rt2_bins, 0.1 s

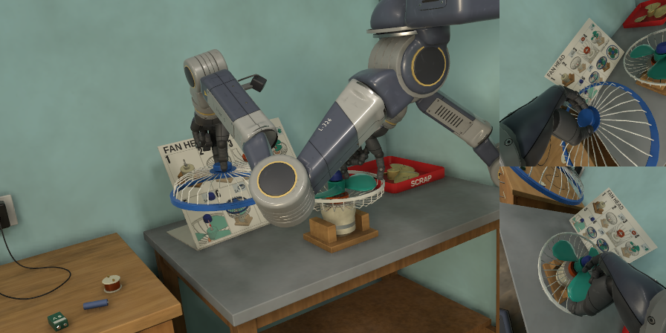R 389 71 172, 1 0 -100, 81 59 1, 45, tips 15 4 124, 15 85 125, 7 43 74, -10 40 66, -21 39 59. L 442 410 271, 0 0 -100, -94 34 0, 33, tips 16 -22 124, 24 -71 126, 6 -71 125, -10 -43 56, -22 -42 51. Base. Camera -560 848 541, 86 -43 -25, -47 -87 -12

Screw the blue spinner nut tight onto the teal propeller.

0 127 128 128 128 128 128 133 128 128 128 128 130 128 128 128 128 128 128 128 128 128 128 128 128 128 128 128 128 206 128 128 128 128 128 128 128 128 128 128 128 128 128 128 128 128 128 128
